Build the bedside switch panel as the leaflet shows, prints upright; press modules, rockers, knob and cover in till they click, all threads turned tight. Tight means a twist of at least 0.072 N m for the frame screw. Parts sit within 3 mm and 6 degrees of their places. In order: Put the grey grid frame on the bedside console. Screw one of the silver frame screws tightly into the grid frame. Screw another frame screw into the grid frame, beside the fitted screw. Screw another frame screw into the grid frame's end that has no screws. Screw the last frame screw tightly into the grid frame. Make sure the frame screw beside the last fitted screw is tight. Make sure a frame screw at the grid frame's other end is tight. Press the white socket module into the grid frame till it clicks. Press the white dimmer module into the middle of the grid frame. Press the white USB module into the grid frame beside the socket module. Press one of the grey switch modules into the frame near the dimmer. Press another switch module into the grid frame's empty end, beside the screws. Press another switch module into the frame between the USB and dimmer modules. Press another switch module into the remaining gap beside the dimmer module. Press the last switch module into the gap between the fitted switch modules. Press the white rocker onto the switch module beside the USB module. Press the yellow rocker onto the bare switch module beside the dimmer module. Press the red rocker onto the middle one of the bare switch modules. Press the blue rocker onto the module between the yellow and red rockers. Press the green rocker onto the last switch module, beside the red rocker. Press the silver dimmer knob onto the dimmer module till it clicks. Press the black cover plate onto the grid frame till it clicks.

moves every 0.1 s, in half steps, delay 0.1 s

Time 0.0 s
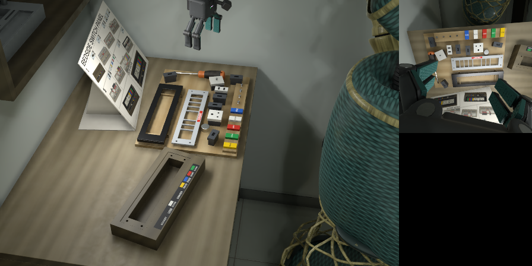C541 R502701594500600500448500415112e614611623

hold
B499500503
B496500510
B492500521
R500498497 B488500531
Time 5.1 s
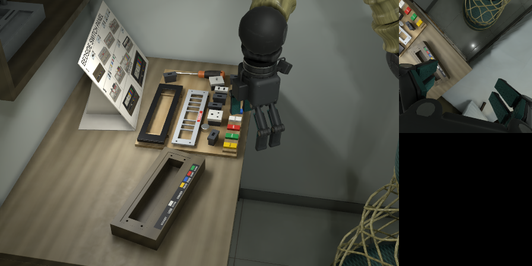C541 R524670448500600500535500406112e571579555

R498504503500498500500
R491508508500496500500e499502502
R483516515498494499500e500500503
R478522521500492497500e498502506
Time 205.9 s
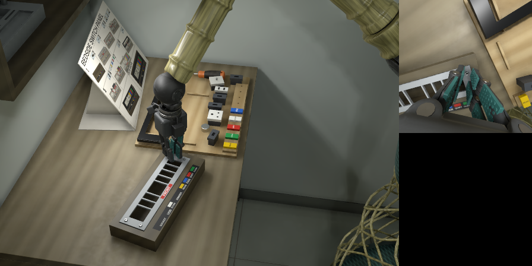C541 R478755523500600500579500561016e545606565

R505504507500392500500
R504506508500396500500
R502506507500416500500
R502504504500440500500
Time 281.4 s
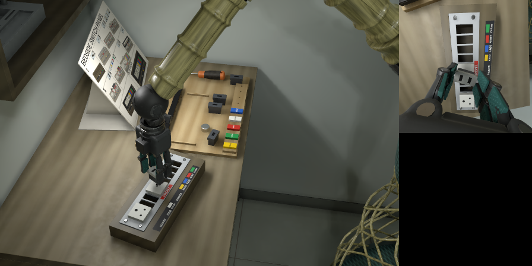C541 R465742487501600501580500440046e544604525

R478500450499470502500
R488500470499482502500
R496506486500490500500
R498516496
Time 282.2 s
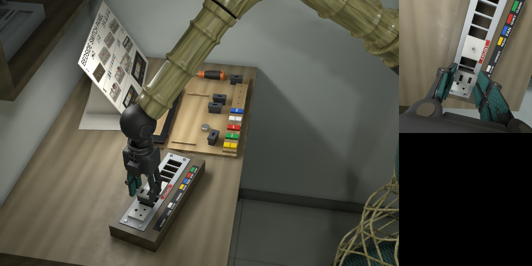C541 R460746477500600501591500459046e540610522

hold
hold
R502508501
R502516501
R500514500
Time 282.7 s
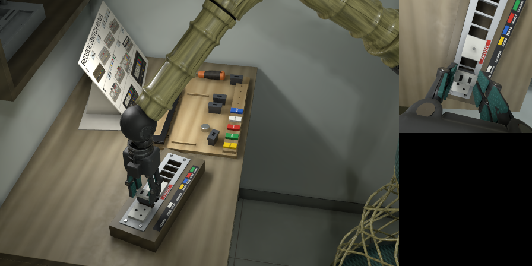C541 R461747477500600501591500459046e540611522

R500508500499502502500
R501506498
R501506498500500500500
R500508500
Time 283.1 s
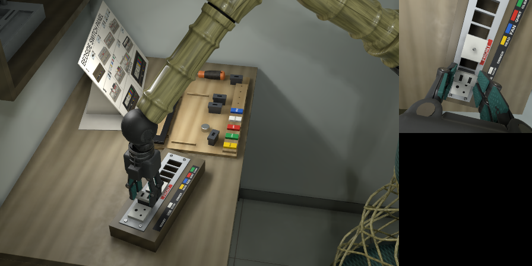C541 R461750477500600500591500458046e539612522

R500508500
hold
hold
R500498500
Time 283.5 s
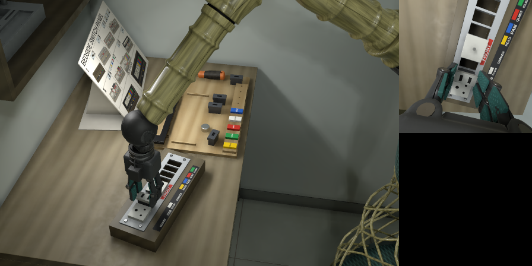C541 R461750477500600500591500459046e539612522

R500488500
R500488500
R500494500
hold
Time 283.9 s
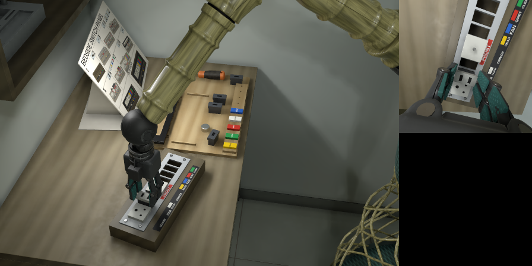C541 R461749477500600500591500458046e539612522

hold
hold
R501496498
R501494498
R502498501
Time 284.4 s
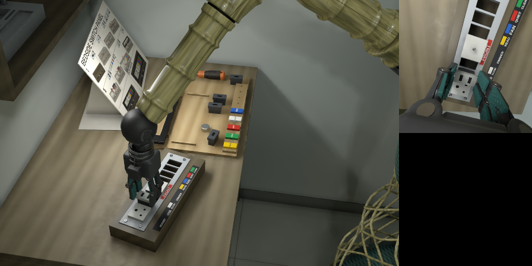C541 R460749477500600500591500458046e539612522

R502504501
R500506500
R498506499
R501506498
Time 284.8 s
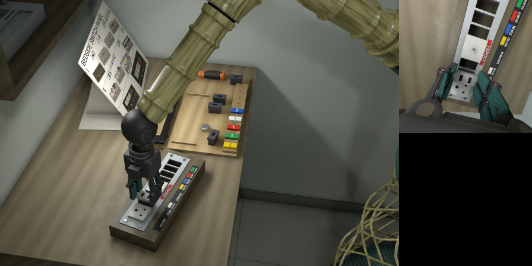C541 R460750477500600500591500458046e539612522

R501508498
R500506500
hold
hold
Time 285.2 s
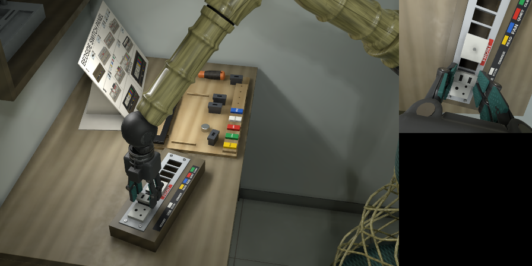C541 R461751477500600500591500459046e538613522

hold
R500502500
R500506500
R500510500
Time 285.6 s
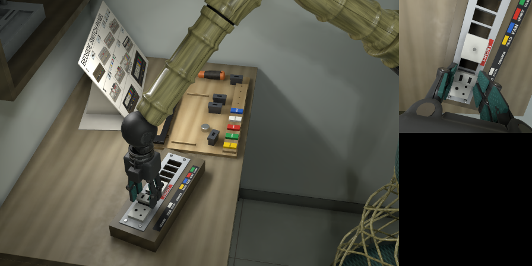C541 R461752477500600500591500459046e538613522

R500510500
R500510500
R500508500
hold
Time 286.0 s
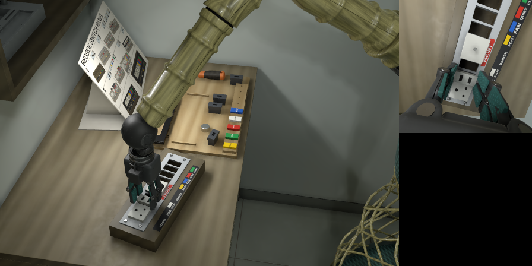C541 R461753477500600500591500459046e538614522

hold
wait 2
R500502500500500500512
hold
hold
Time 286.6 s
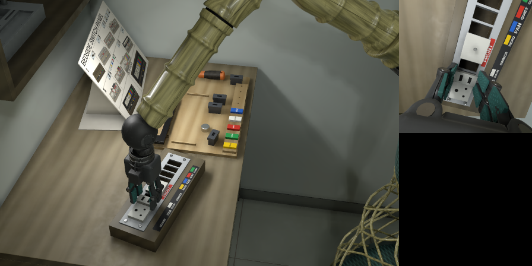C541 R461753477500600500591500459049e538614522

hold
R501492498
R501484498
R493482502
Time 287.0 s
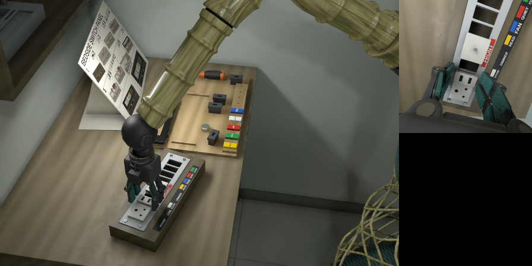C541 R461753477500600500591500459059e538614522

R480488510
R470498515
R466504514
R471510511
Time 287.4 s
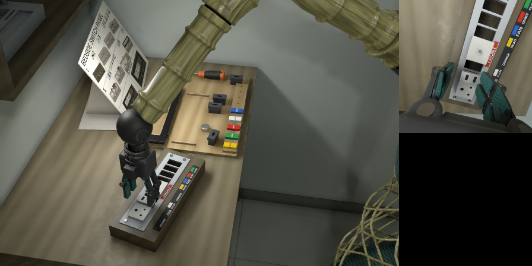C541 R456751479500600500591500458058e536616524

R485522506
R496526502500500500500
R499526502
R499530502
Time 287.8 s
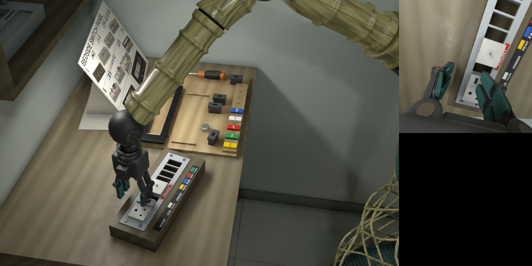C541 R453753480501600500591499459059e534619524

R500524500
R500526500
hold
hold
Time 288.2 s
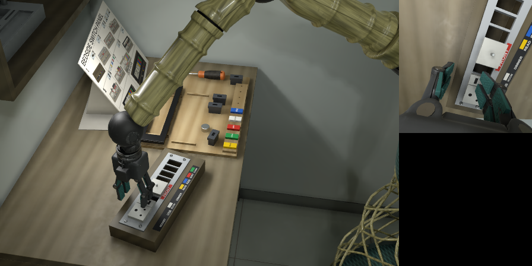C541 R453754480502600499591498459060e533620525

R499506502
R499490502
R500474500
R504462501502502504500
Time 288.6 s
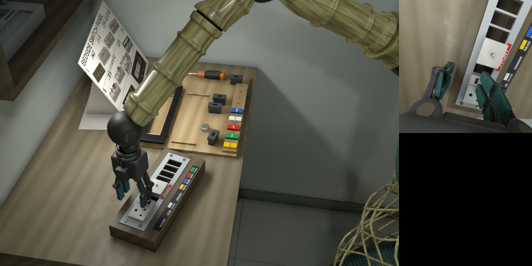C541 R453754481502600499591498458058e534619525

R513470513502508501500
R523486529500518500500
R538496548500532500500
R553496565500542500500
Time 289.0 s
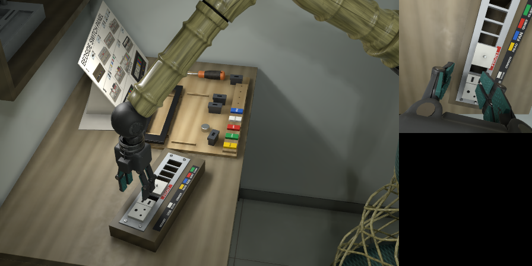C541 R455749483501600500588500452058e538613526

R566498578500550500500
R573500588500558500500
R577500593501562498500
R577500593501560498500
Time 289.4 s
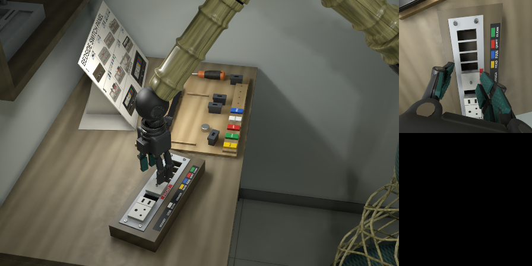C541 R469748500500600499564500423058e546602530

R578500592501560498500
R579500593501560498500
R578500595501562498500
R577498593501562498500
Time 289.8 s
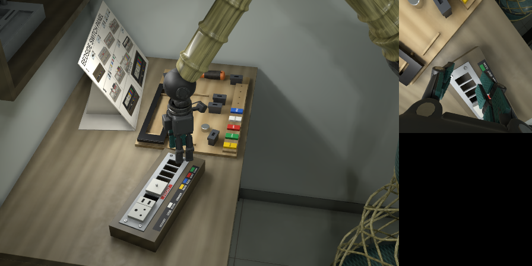C541 R486748521500600500523500403058e555591533

R572498590501558498500
R570500586501556498500
R558502571501546498500
R545502553501534498500
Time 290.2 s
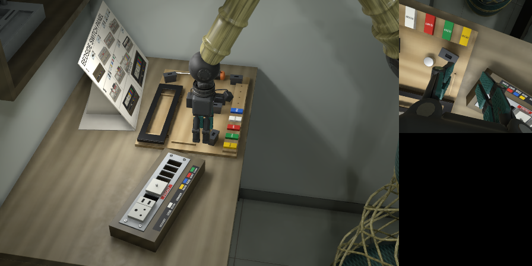C541 R505748542500600500473500404058e563584539

R528512532501522498500
R516520518501512498500
R507520508
R502512501
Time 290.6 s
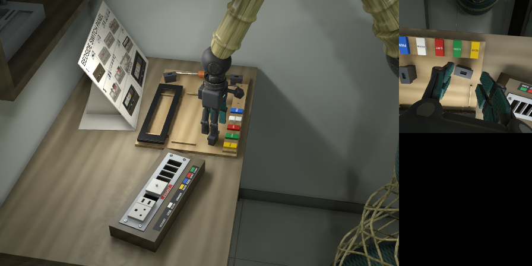C541 R510750549500600500459500409058e563584541

hold
hold
hold
R500500500
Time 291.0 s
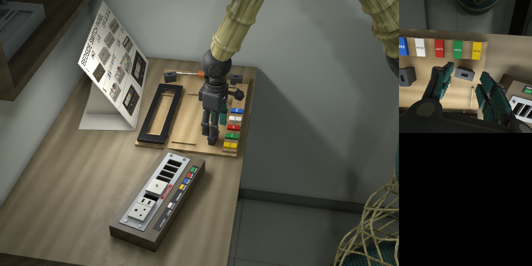C541 R510752549500600500459500409058e561585541

R499506502
R499514502
R499520502501500498500
R499520502
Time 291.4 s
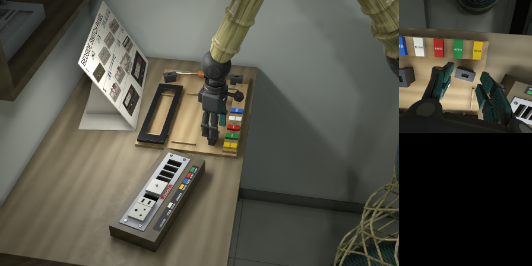C541 R510754550500600500459500409058e560586541

R498516499
R500512500
R500508500
R500506500
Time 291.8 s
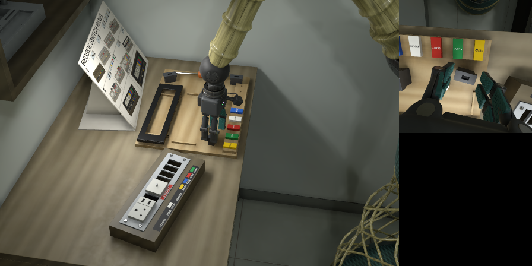C541 R510758550501600501459501409058e557589541

hold
hold
hold
R501500498500500500460
R501500498500500500460
